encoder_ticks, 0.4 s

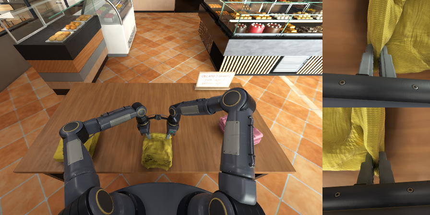R joints 5 67 22 86 -38 48 -51, 472 -41 828, -19 20 -96, 98 0 -20, 8. L joints 33 88 66 87 -82 80 -35, 473 79 828, -20 -20 -96, -98 0 21, 8. Torso joints 581. Base. Head 0 49. Camera 52 0 1592, 66 0 -75, 0 -100 0
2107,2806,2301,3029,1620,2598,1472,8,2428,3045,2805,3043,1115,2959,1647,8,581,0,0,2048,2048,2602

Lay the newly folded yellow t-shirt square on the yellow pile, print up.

2091,2714,2322,3087,1637,2619,1494,6,2428,2985,2853,3101,1146,2988,1689,4,581,0,0,2048,2050,2602
